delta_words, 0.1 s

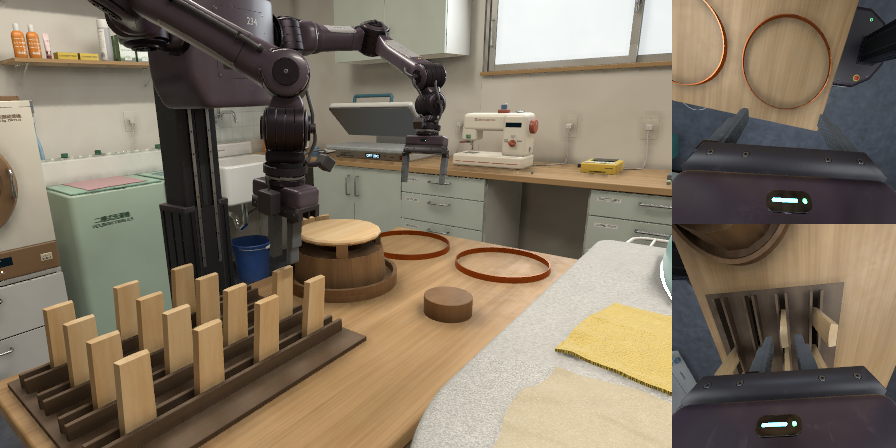R -94 249 752, -7 99 7, 75 10 -65, 30. L 239 229 1316, -11 98 -18, -84 0 55, 100. Base. Camera 401, -1 26 97, 100 3 0

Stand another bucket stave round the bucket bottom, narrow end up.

R left 3 down 15 tipleft 1 L right 0 B500500500
